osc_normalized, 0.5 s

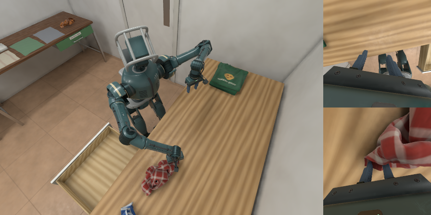R 556 -152 817, -1 0 -100, -43 -90 0, 27. L 326 222 1115, 0 -1 -100, -18 -98 1, 55. Base. Camera 740 -378 1902, -46 35 -82, 65 76 -4

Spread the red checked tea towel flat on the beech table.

[0.000, 0.006, -0.043, -0.002, -0.003, -0.003, 0.50, 0.000, 0.000, 0.000, 0.000, 0.000, 0.000, 0.01, 0.000, 0.000, 0.000]
